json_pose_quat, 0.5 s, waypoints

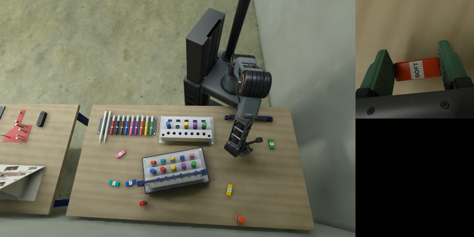R 290 -278 914, 34 52 -79, 84 -55 1, 57. Base. Camera 149 -657 1934, -25 28 -92, 84 54 -6
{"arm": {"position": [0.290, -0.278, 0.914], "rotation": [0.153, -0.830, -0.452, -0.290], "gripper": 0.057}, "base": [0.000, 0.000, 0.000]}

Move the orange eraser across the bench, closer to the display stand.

{"arm": {"position": [0.258, -0.248, 0.909], "rotation": [0.209, -0.747, -0.571, -0.271], "gripper": 0.047}}
